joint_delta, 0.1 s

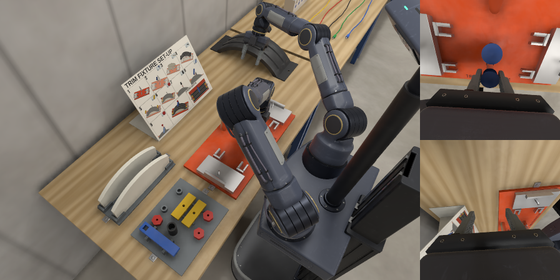R joints 28 54 0 36 5 93 -119, 576 -439 161, -1 43 -90, -100 0 1, 70. L joints -29 54 27 95 -42 59 79, 354 -119 114, 0 0 -100, 0 -100 0, 37. Torso joints 578. Base. Camera 62 595 1046, 35 -48 -80, -81 -58 -1

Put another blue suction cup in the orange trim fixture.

L501499500502500499500463 B500500500
